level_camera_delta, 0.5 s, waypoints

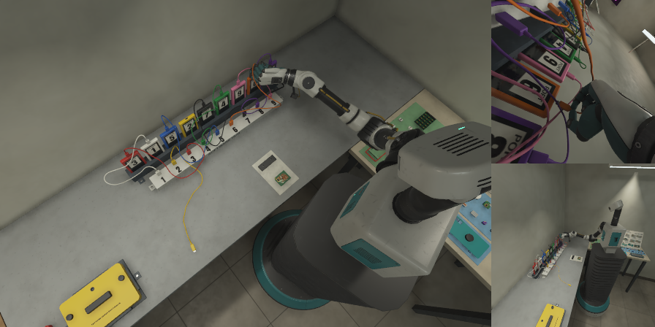R 37 939 801, -63 4 78, -78 -7 -62, 0, tips 17 38 106, 19 52 108, 6 45 63, -10 43 56, -22 42 51. Base. Camera 1143, 1 93 38, 100 -1 0

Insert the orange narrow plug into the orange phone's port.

R500504500501501501501t502513493i502488492m500500500r500500500l501500501 B500500499
